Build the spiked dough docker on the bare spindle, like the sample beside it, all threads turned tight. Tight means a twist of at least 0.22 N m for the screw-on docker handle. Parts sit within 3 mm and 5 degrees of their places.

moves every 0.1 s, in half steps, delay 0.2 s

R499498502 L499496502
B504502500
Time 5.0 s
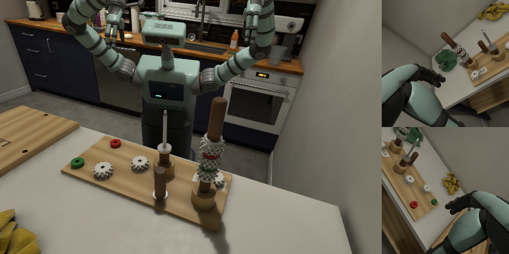C533 R437541445500600500491500400080t513490603i518589604m503590605e380535492 L545524424500600500509500600080t513510603i518411604m503410605e575540477

B514506500
R501498498 B526511500
B538517501
B547521501
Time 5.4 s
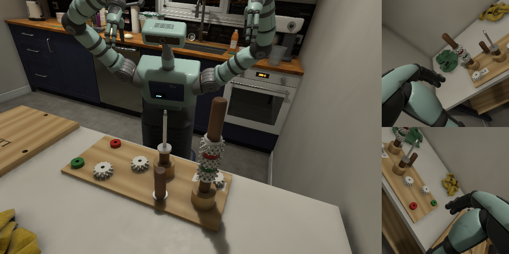C533 R438540442500600499491500400080t513490603i518589604m503590605e380535489 L545522421500600499509501600080t513510603i518411604m503410605e576540474

L507502496 B552523500
B553523500
B550522501
B544520501
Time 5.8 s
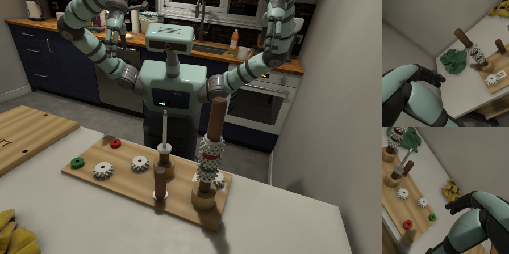C533 R448541414500600500491500400080t513490603i518589604m503590605e390535462 L555524393500600500508500600080t513510603i518411604m503410605e585540448

B535516501
B524511500
B512505500
hold
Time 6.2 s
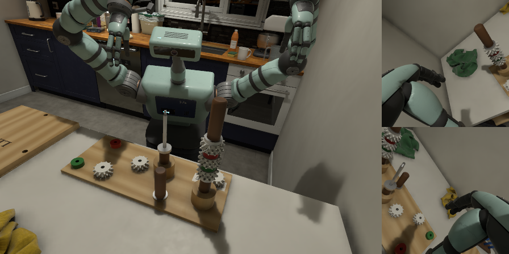C533 R454541399500600500492500400080t513490603i518589604m503590605e395535448 L561524378500600500508500600080t513510603i518411604m503410605e591540434

hold
hold
hold
hold
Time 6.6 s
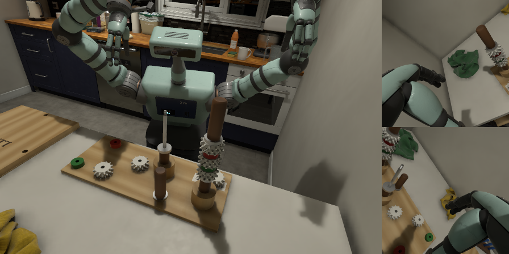C533 R453540399500600500492500400080t513490603i518589604m503590605e396534445 L561523379500600500508500600080t513510603i518411604m503410605e592540431

hold
hold
hold
hold
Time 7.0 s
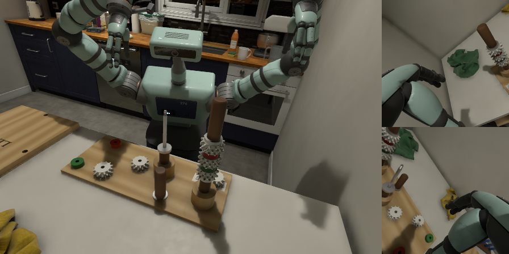C533 R454541397500600500492500400080t513490603i518589604m503590605e396535445 L561524377500600500508500600080t513510603i518411604m503410605e592540431

hold
R500498500
R502498501501500496500
R507498502500502492500
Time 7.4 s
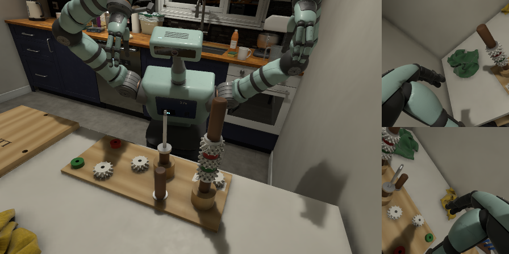C533 R454541398500600500492500400080t513490603i518589604m503590605e396535445 L561524377500600500508500600080t513510603i518411604m503410605e592540431

R512498498500504487500e499502496
R518500497501504483500e499502498
R522500497501506477500e496506495
R526500496503508470500e496508493
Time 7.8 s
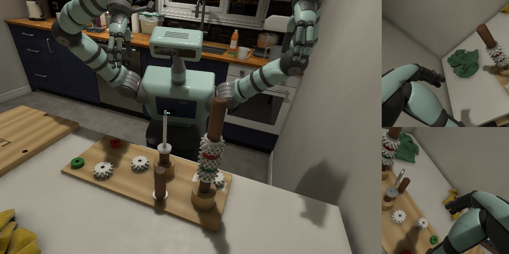C533 R456541397508600501490501401080t513490603i518589604m503590605e396535444 L561524377500600500508500600080t513510603i518411604m503410605e592540431

R532496496506508465500e496508493
R539496498510510457500e495508491
R546492501515512452500e495510489
R549486502519516444500e495510489
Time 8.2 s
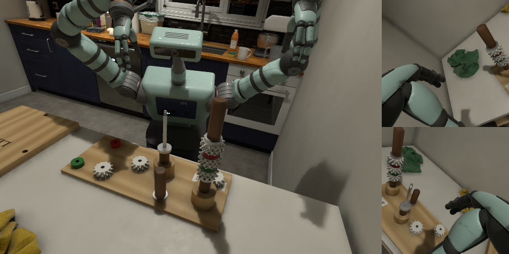C533 R464541396531595503485508401080t513490603i518589604m503590605e395536444 L561524377500600500508500600080t513510603i518411604m503410605e592540431

R554480505523518439500e493512490
R556472506531520432500e493512490
R554462506540522425500e491514490
R550452506549524422500e491514490
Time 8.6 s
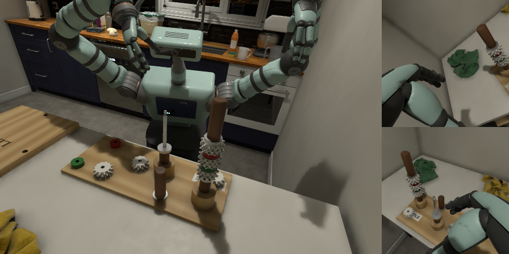C533 R477537396570571510482532407080t513490603i518589604m503590605e394538442 L561524377500600500508500600080t513510603i518411604m503410605e592540431

R545442505560526417500e490516488
R536432502572526413500e490516488
R524424495583524410500e489516491
R510418484595522408500e489516491
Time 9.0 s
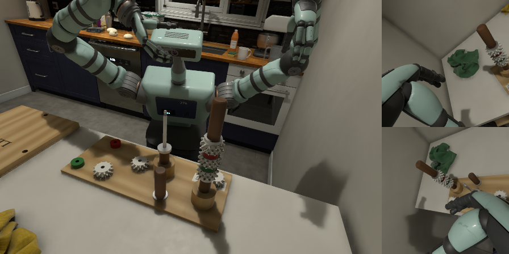C533 R490522397599503510503578438080t513490603i518589604m503590605e391541440 L561524377500600500508500600080t513510603i518411604m503410605e592540431

R494418473606520407500e490518488
R480422462611516405500e490518488
R466428452617510404500
R453436441624502399500
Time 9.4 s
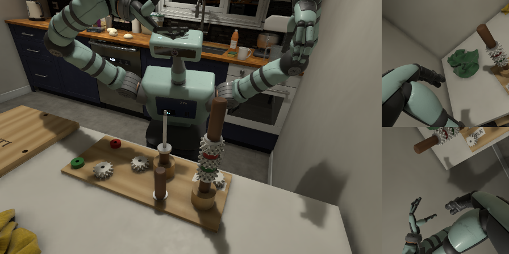C533 R490505391582448477552585494080t513490603i518589604m503590605e390543440 L561524377500600500508500600080t513510603i518411604m503410605e592540431

R446448433628496392500
R447464430629492389500
R459482435620488394500
R477500446609490404500
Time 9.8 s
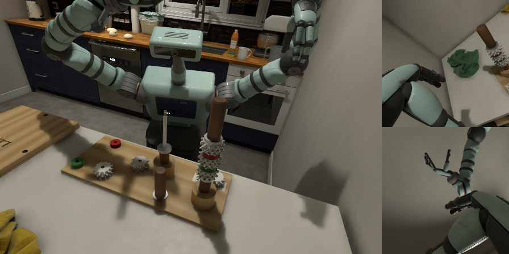C533 R478492375537452421591500542080t513490603i518589604m503590605e388546438 L561524377500600500508500600080t513510603i518411604m503410605e592540431

R493518458601492419500e520506471
R507534469594496432500e526506467
R509546476591500443500e527504471
R502552485591506449500e524502476
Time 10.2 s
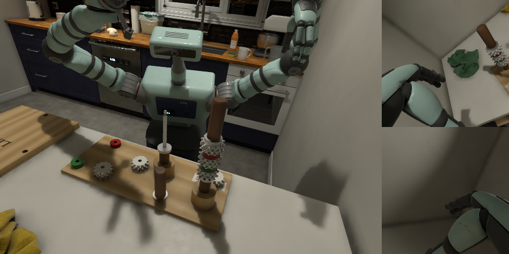C533 R474498362529515405553415503080t513490603i518589604m503590605e392547432 L561524377500600500508500600080t513510603i518411604m503410605e592540431

R488556493589512456500e519502482
R473554502584516462500e514502485
R461550510580518467500e509504489
R455544518572518476500e506504492
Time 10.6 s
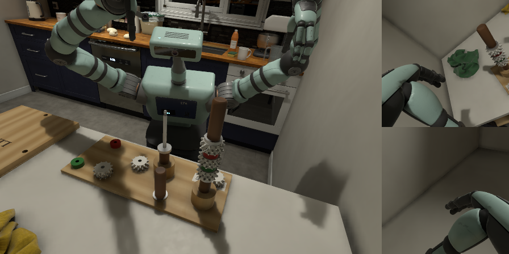C533 R473510360536557426523418448080t513490603i518589604m503590605e396547429 L561524377500600500508500600080t513510603i518411604m503410605e592540431

R453536525564518483500e506506492
R454530529557516487500e506504492
R457524532550512491500e504504493
R462518533542510493500e502504493
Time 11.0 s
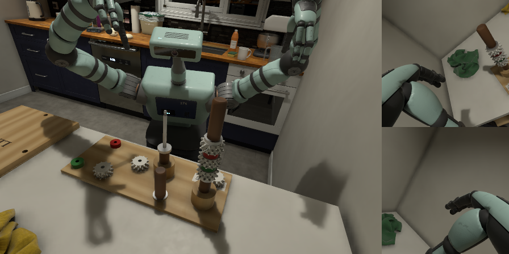C533 R464521364541581458501454411080t513490603i518589604m503590605e397547428 L561524377500600500508500600080t513510603i518411604m503410605e592540431

R463516530537508497500e503504495
R467512529532506501500e505502494
R472508525525504501500e505504494
R477504522519502500500e503504495
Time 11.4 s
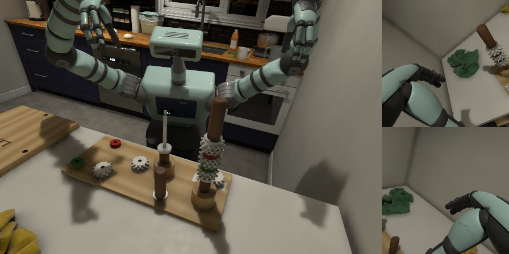C533 R455526372543588482492483402080t513490603i518589604m503590605e397548427 L561524378500600500508500600080t513510603i518411604m503410605e592540431

R480504517515500502500e503504495
R483500513511500503500e505502494
R489500512507500502500e504504493
R494498508504500501500
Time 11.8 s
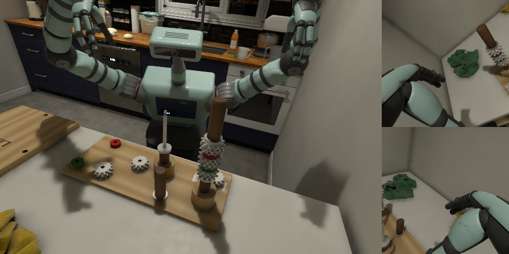C533 R450528376543590495491498400080t513490603i518589604m503590605e397548427 L561524377500600500508500600080t513510603i518411604m503410605e592540431

hold
R499498502
R499498502
hold
hold
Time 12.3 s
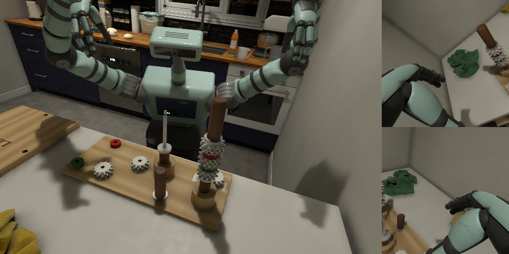C533 R449528377542591497491500400080t513490603i518589604m503590605e397548427 L561524377500600500508500600080t513510603i518411604m503410605e592540431

hold
R499496504
R500494506
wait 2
R499502502
R497524497500504500500t500505501i500495501m500495500
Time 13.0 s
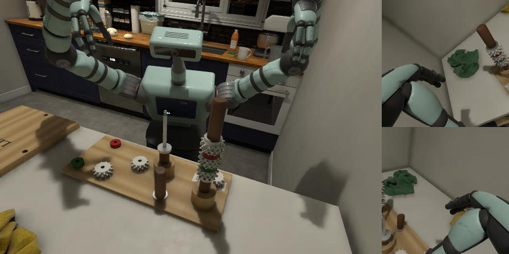C533 R449528377542591496491500400080t513490603i518589604m503590605e397548427 L561524377500600500508500600080t513510603i518411604m503410605e592540431

R495550491500508500500
R492574486499510498500t500504501i500494501m500495500
R488592483499512498500t500505500i500496500m500495500
R488598481500512500500t500506501i500497500m500499500e460568491
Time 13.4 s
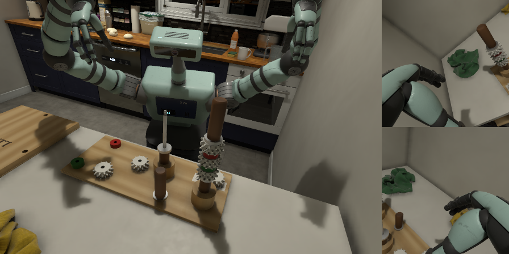C533 R449534376542591495488500401079t513493604i518585605m503586605e393552426 L561524377500600500508500600080t513510603i518411604m503410605e592540431

R490598480500512500500t500515501i500492501m500496500
R492598480501514498500t500503500i500498500m500498500
R490598480501514498500t500508500i500494500m500495500
R490598482500514500500t500493499i500504499m500499500
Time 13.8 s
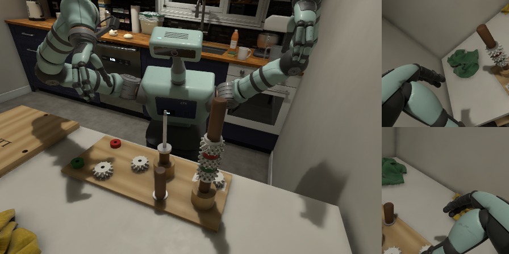C533 R447559370542590490477500403063t513504605i518577606m504581605e382568426 L561524377500600500508500600080t513510603i518411604m503410605e592540431

R490598482500514500500m500501500
R490598480499512498500
R490596480499512498500e487558498
R493586483500512500500
